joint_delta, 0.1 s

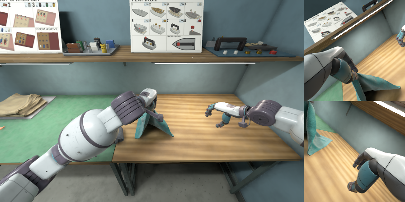R joints 84 79 -71 113 63 -30 19, 706 -370 899, 22 10 -97, 88 41 24, 60, tips 22 18 153, 30 98 155, 6 99 155. L joints 70 30 -47 131 14 -86 48, 676 -1 1018, 39 -11 -91, -88 24 -41, 0, tips 21 -47 154, 29 -68 156, 5 -67 155. Torso joints 435. Base. Head 0 37. Camera 224 0 1403, 80 0 -60, 0 -100 0

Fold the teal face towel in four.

R480500515531432481645491t500506500i500497500m500497500 L509500496504497492507499t503474490i500519492m501509496 B500500500
